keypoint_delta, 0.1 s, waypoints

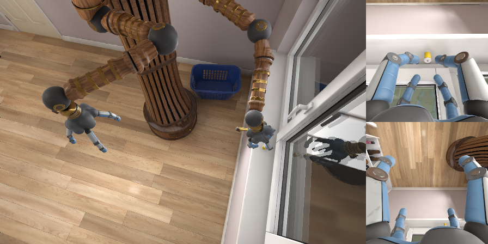R -455 836 338, 0 100 0, 88 0 48, 195, tips 0 -110 179, 109 0 179, 0 109 179, -109 0 179. L 387 1137 363, 39 92 -10, -42 28 86, 62, tips 0 41 179, 40 0 179, 0 -41 179, -41 0 179. Camera 1247, -6 91 40, 100 6 0

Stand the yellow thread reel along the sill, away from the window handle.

R500500500500500501500500501 L506506499500501498500499499t500500500i500500500m500500500r500500500
